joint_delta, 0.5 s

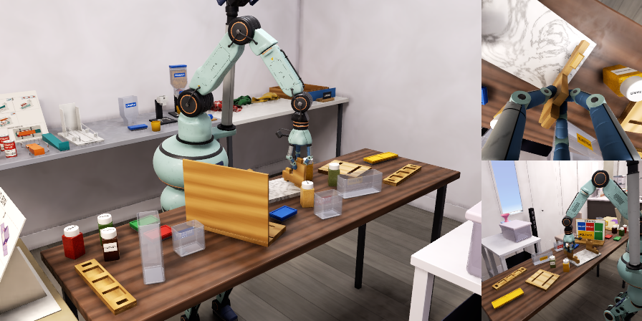R joints -27 28 111 -9 36 -49, 396 197 901, 0 -4 -100, 12 99 -4, 7, tips 0 -17 147, 5 5 144, -9 5 143. Torso joints 282. Base. Camera 1556 -1000 1470, -75 59 -31, 62 78 -2

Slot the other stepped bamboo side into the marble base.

R501515500499487502493t500524486i493484492m505487494 B500500500
